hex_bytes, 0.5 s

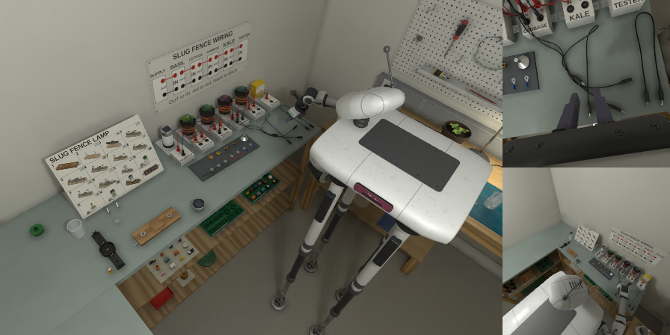R 306 1180 1364, -29 92 27, 69 1 72, 24. Base. Camera 2166, 7 76 65, 100 -9 0

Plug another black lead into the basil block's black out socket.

79E7E18617E4585821C75800800800
